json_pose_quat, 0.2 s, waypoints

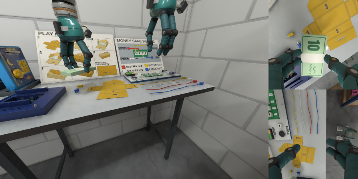R 474 -226 172, 10 0 -100, -100 0 -10, 60, tips 0 -39 145, 12 38 146, -12 38 146. L 573 32 109, 0 -1 -100, -70 -71 0, 49, tips 0 33 145, 12 -33 146, -12 -33 147. Base. Camera 185 -34 171, 85 -33 -41, -36 -93 0
{"right": {"position": [0.474, -0.226, 0.172], "rotation": [0.036, -0.707, 0.705, -0.034], "gripper": 0.060, "thumb": [0.000, -0.039, 0.145], "index": [0.012, 0.038, 0.146], "middle": [-0.012, 0.038, 0.146]}, "left": {"position": [0.573, 0.032, 0.109], "rotation": [0.002, 0.924, -0.381, 0.002], "gripper": 0.049, "thumb": [0.000, 0.033, 0.145], "index": [0.012, -0.033, 0.146], "middle": [-0.012, -0.033, 0.147]}, "base": [0.000, 0.000, 0.000]}

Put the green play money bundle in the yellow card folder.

{"right": {"rotation": [0.034, -0.706, 0.707, -0.028]}, "left": {"position": [0.573, 0.033, 0.109], "rotation": [0.003, 0.924, -0.381, 0.002], "gripper": 0.034, "thumb": [0.000, 0.020, 0.143], "index": [0.012, -0.023, 0.145], "middle": [-0.012, -0.023, 0.145]}, "base": [0.001, -0.005, -0.003]}
